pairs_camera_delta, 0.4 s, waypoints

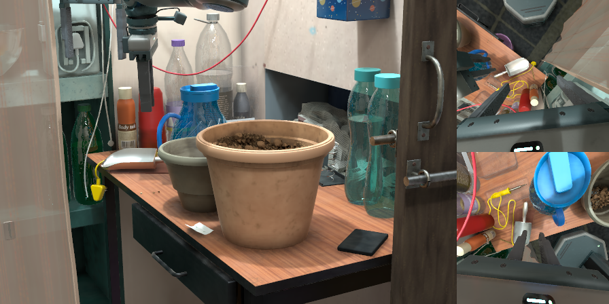R -185 -111 1732, 2 93 36, -4 36 -93, 32. L -318 -236 1808, 1 97 26, -95 -7 30, 128. Camera 514, -1 -97 -26

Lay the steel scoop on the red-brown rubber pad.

done
